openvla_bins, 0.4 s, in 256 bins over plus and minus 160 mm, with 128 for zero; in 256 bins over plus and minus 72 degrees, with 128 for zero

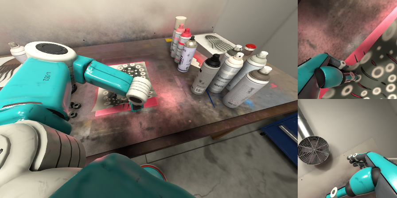R 65 -186 88, -76 -53 36, 63 -74 24, 63, tips 10 -8 81, 14 69 82, 3 70 83, -8 70 80, -19 69 68. L -75 14 432, -33 -27 90, -12 -94 -33, 0, tips 10 -25 84, 15 -33 83, 2 -30 83, -8 -29 81, -17 -30 72. Head 31 52. Camera 381, 0 -61 -79

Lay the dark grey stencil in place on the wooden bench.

128 128 128 128 128 128 255 128 128 128 128 128 128 128 128 128 128 128 128 128 128 128 124 128 131 128 128 128 0 128 128 128 128 128 128 128 128 128 128 128 128 128 128 128 128 128
